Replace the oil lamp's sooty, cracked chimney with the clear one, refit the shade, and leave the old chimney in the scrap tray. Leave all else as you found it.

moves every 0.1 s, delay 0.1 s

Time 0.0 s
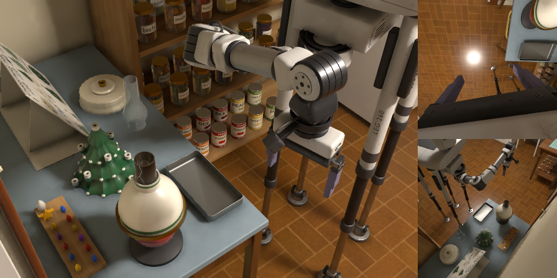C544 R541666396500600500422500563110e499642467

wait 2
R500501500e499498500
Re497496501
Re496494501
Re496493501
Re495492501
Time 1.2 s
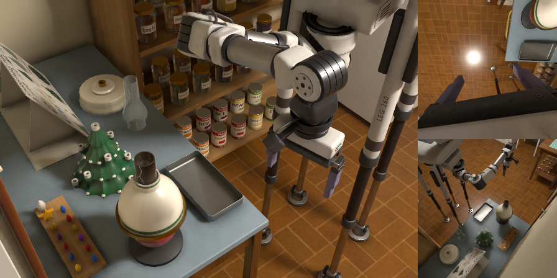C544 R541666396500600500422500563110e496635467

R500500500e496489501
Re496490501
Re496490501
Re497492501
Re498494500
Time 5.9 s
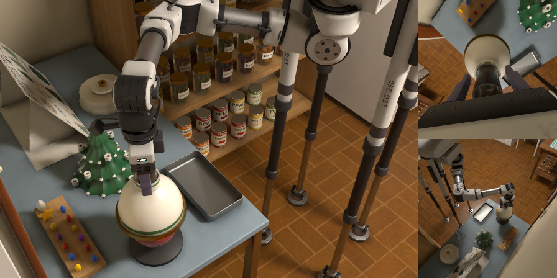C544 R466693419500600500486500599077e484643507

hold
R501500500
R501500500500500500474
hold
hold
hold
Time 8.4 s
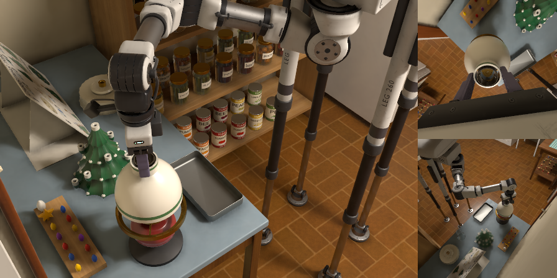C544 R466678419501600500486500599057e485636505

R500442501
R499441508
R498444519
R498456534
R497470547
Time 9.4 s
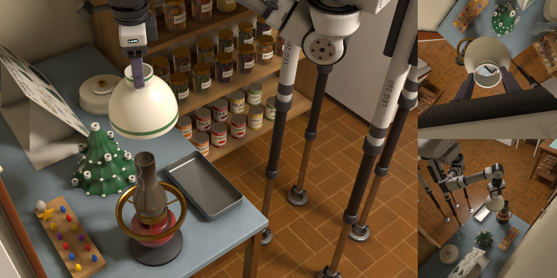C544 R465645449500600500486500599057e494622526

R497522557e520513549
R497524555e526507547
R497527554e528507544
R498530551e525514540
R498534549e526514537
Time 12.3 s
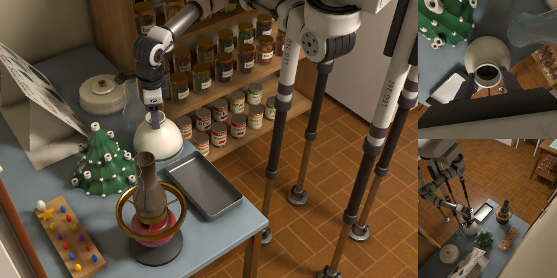C544 R462728505500600500486500599057e519659573

hold
hold
hold
R500491500
R500481499500500500507
R500467494
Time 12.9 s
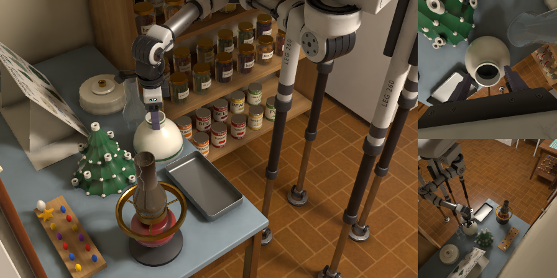C544 R462724505500600500486500599073e520657573

R501458487500500500512
R501453476
R502453468
R502456461
R502458457
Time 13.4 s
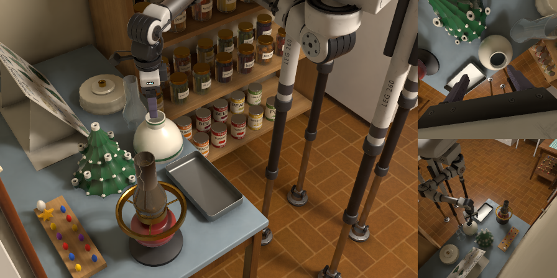C544 R463702492500600500486500599085e513646567

R502461454
R502463453
R502465452
R502466451
R503467450
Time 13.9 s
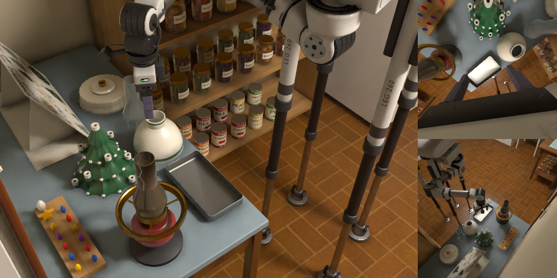C544 R464685471500600500486500599085e503637554

R503468449
R503470449
R502471448
R503473447
R503477446
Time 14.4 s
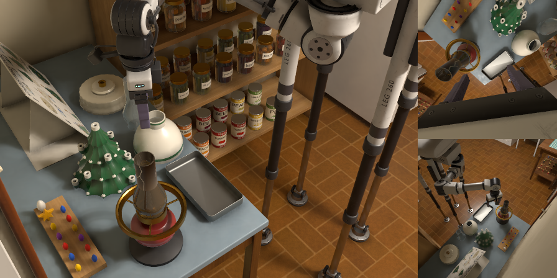C544 R465669446500600500486500599085e493627532

R503485445
R503494447
R502511458
R501524474
R500527489
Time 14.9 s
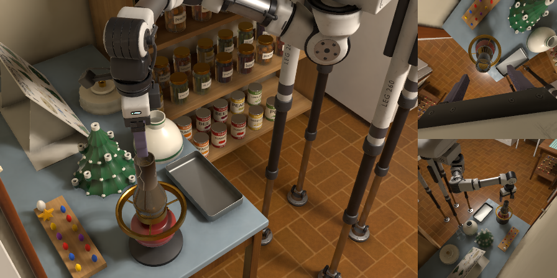C544 R466669420500600500486500599085e488626506

R500519497
R500510500
hold
hold
hold
R500509500500500500493
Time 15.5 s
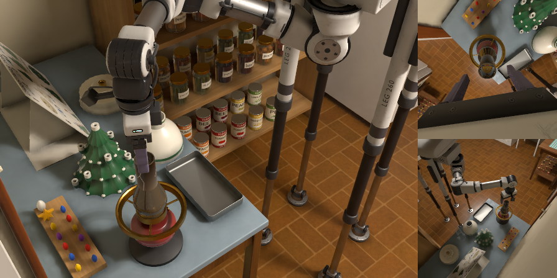C544 R466674419500600500486500599085e487628506

R500519500500500500482
R500528500
R500530500500500500477
R500526500
R501518500
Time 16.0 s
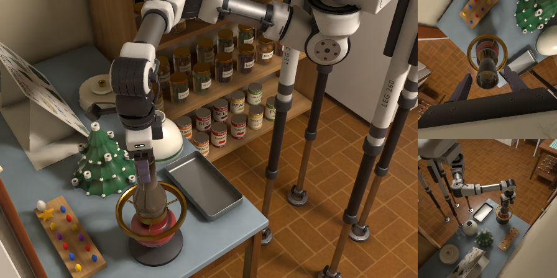C544 R466686419500600500486500599062e486634507

R500509500
hold
hold
R500500500500500500474
hold
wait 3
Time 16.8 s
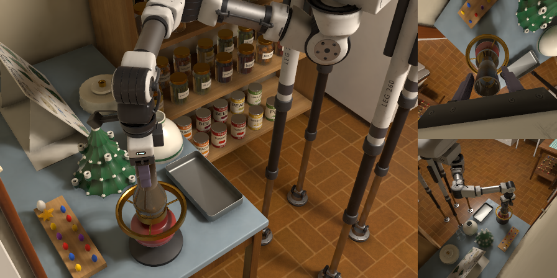C544 R466688419500600500486500599062e485635507

hold
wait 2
R501499500500500500493
R501499500500500500504
hold
R500500500
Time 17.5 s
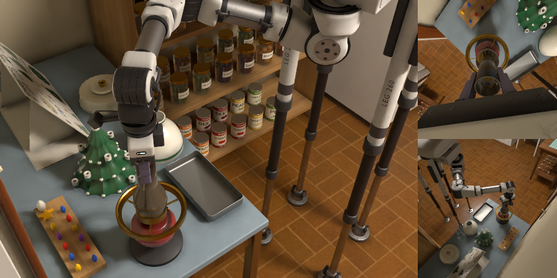C544 R467688419500600500486500599042e485635507

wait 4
R500490500
R500479501
R504468507
R509466515
R519474529
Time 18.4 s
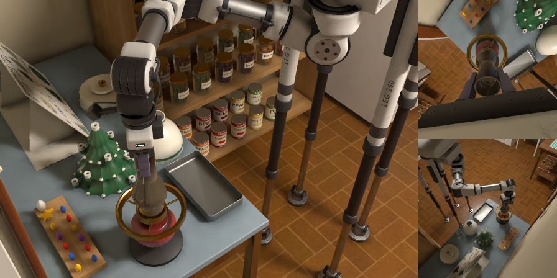C544 R467681420500600500486500599042e486631507

R526486541e512488543
R531499549500500499500e514494552
R532507550
R532515548
R531521547
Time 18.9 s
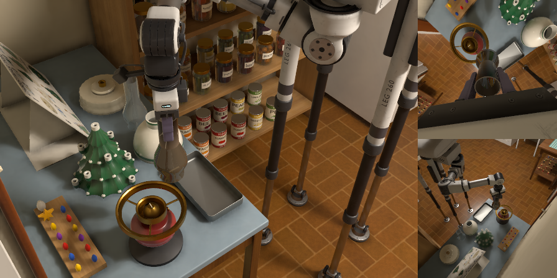C544 R480675440500600500486500599042e492627528

R529529544
R526536539
R521545530
R515550522
R509549514
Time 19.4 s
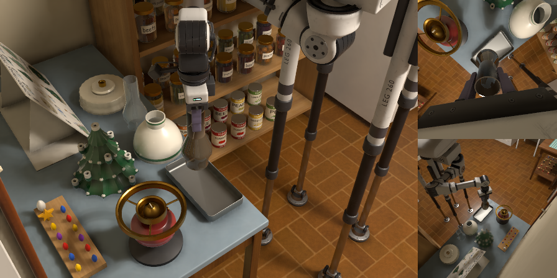C544 R494694461500600500486500599042e501637551

R505543507
R502531503
R501520501
R500509500
hold
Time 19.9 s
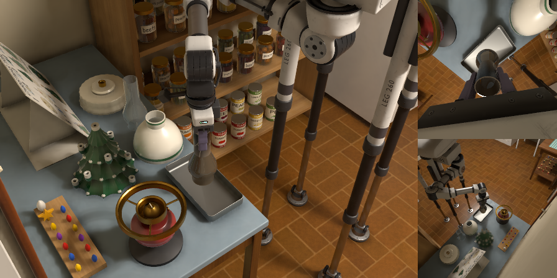C544 R496710464500600500486500599042e501644553

hold
hold
R496506497
R493513495
R494518495
R498518497
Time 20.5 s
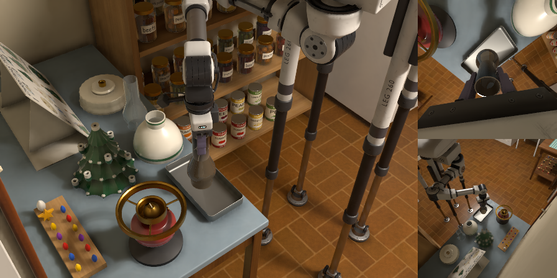C544 R494713463500600500486500599042e499646552

R500515499
R500511501
R500505500
R500502500
hold
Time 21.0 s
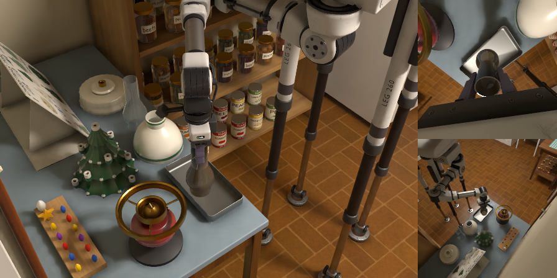C544 R494720462500600500486500599042e498649551

hold
R500500500
hold
hold
hold
R500500500500500500516
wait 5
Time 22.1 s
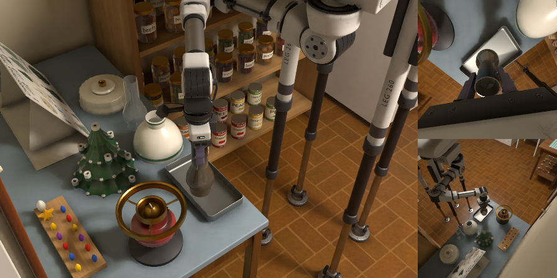C544 R494720462500600500486500599059e498648551

hold
hold
R500491500500500500504
R500480501500500500514
R499465501
R497456503500500500510
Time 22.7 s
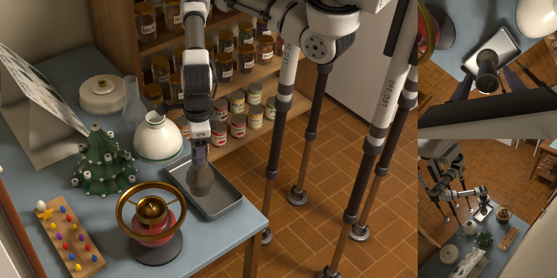C544 R494714462500600500486500599072e499645551

R489454513
R480458526
R471468537
R466477543
R464486547
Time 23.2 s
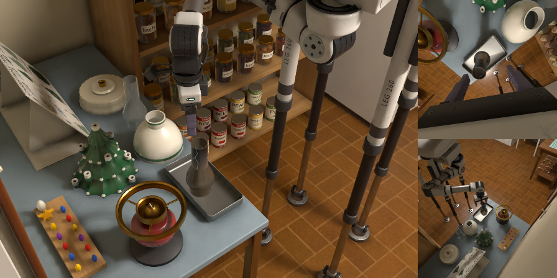C544 R487696471500600500486500599083e506638559

R463490549500500500503
R462494549
R462496549
R463498549501500500500
R463500549
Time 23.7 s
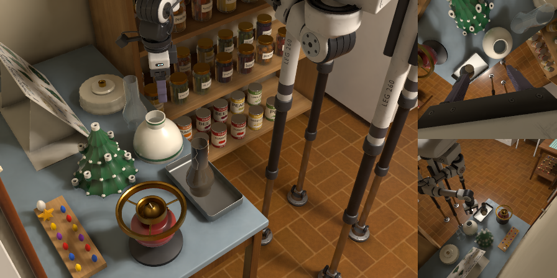C544 R468690495500600499486501599083e518641570

R462503548
R462506548
R463512547
R466519544
R474527534
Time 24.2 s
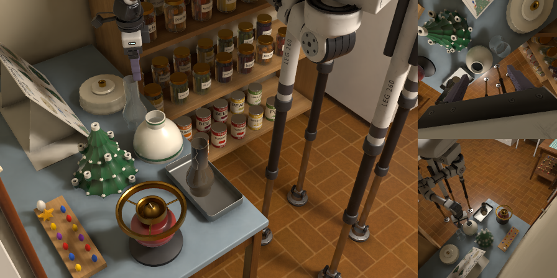C544 R450692519501600499486501599086e521644573

R483532523
R491529511
R496521503
R500510499
R500503499
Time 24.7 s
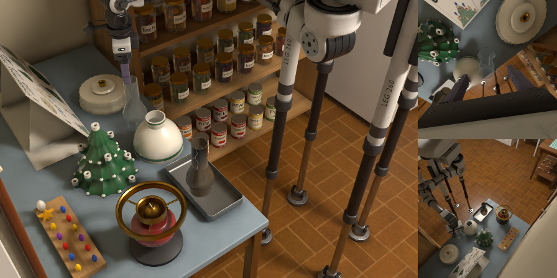C544 R442705530501600499486501599086e520651573

R500500500
hold
hold
R502509499
R503519498500500500483
R503528498
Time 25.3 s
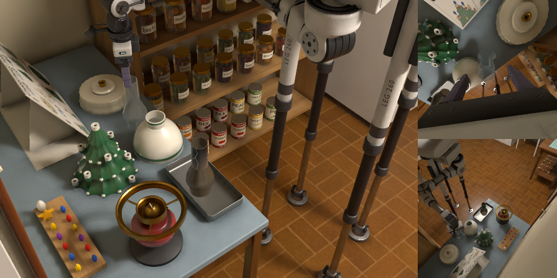C544 R442710530500600500486500599086e520653574

R502530499500500500477
R501526499
R500518500
R500509500
hold
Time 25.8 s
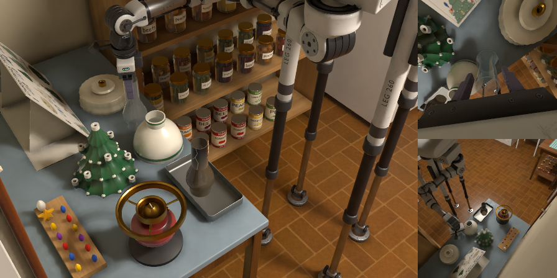C544 R443720529500600500486501599063e520658574

hold
R500499500501500500474
hold
hold
hold
hold
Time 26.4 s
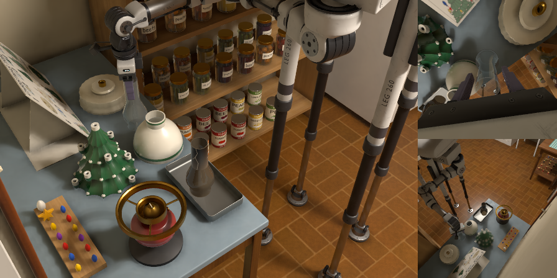C544 R443720529500600500486500599059e520658574

hold
hold
hold
R500500500500500500493
R500500500500500500504
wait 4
R500491500
R499480500
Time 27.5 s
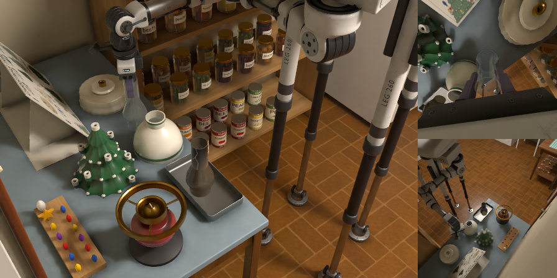C544 R443720529500600500486500599042e520658574

R499465500
R500455500
R500447500
R500443499
R500442494
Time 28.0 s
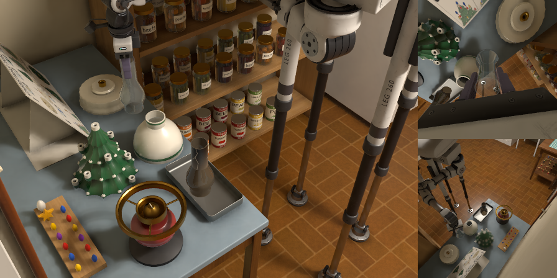C544 R443700529500600500486500599042e520649573

R502443489
R504448478
R507453468
R509461459
R510468453499500500500
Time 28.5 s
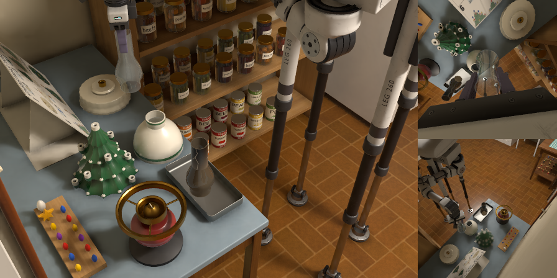C544 R445672517500600501486499599042e517633567

R511475449
R512480446
R512484445
R512487444
R512490444
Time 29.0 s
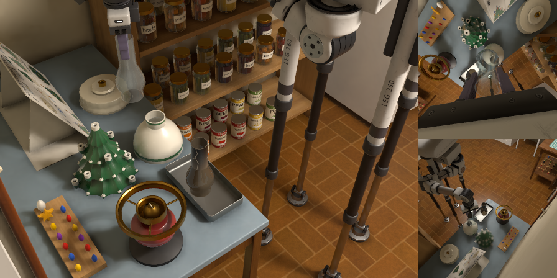C544 R451663493500600500486500599042e510627558

R513493443
R513495443
R513496443
R512497443
R513500443
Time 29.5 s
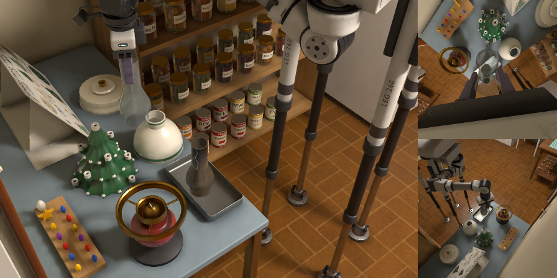C544 R457660461500600500486500599042e499622538

R513503443
R513505443e487494458
R512509444
R512514445
R511523450
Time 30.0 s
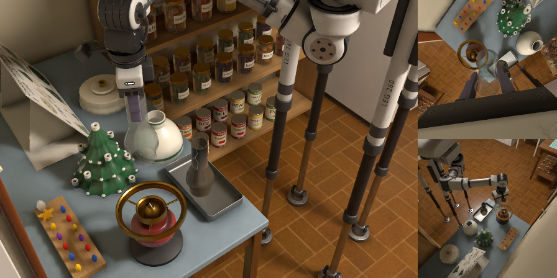C544 R464664433501600500486500599042e492621517

R510531456
R507536470
R504536483
R502528494
R501519499
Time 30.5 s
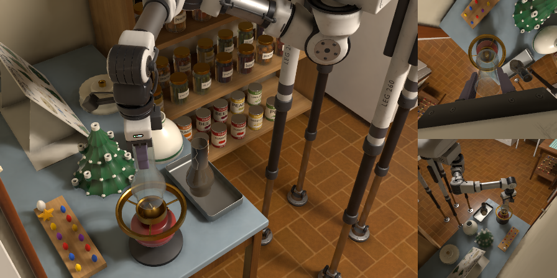C544 R467680419501600500486500599042e487628506

R500509500
hold
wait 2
R500501501
R500503501
R500505501
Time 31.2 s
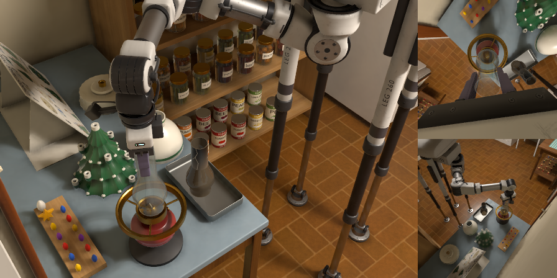C544 R467682419500600500486500599042e487629506

R500506500
R500506500
R500506500
R500506500
R500506501
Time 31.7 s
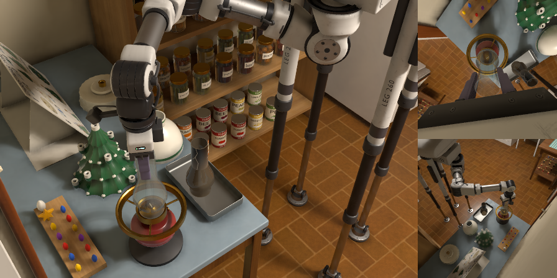C544 R467685419500600500486500599042e487630507

R500505500
R500505500
R500505500
R500507500
R500500500
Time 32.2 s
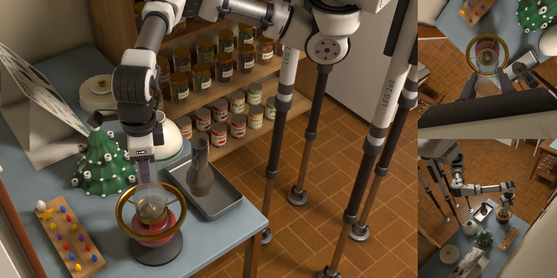C544 R467688420500600500486501599042e486631507

hold
hold
hold
hold
hold
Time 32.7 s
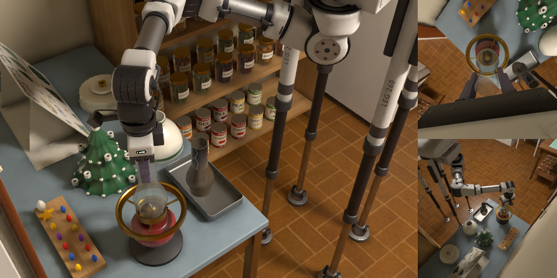C544 R467688419500600500486501599042e486631507

R500500500500500500516
hold
hold
hold
hold
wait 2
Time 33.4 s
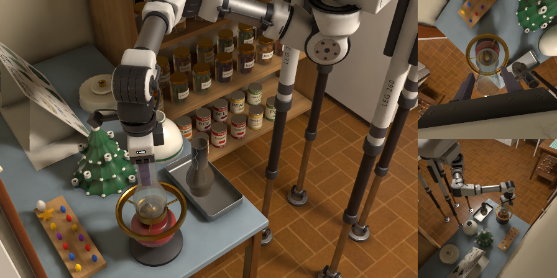C544 R467688420500600500486501599058e486631507

hold
R500490500501500500505
R500478500501500500515
R500463501
R500457504500500500510
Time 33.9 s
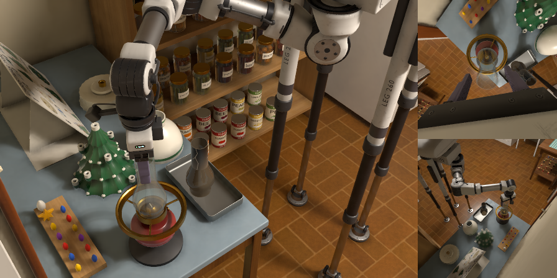C544 R467680420500600500486500599073e487628506

R498461518
R498473535
R497491550
R496505556
R496517558
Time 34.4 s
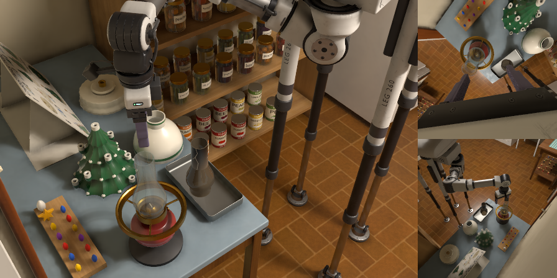C544 R466669435500600500486500599083e491623517

R496522557500500500503
R497525556
R497526556
R497527555500500499500
R497529554
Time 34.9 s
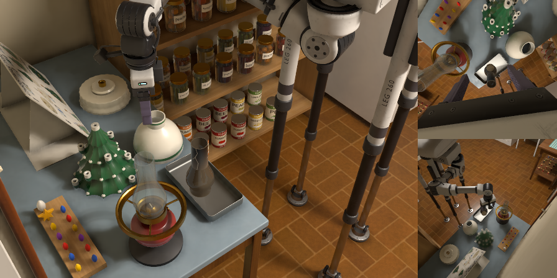C544 R464682466500600500486500599086e500631548

R497531553e524516539
R497533552
R497534551
R497537549
R497541545
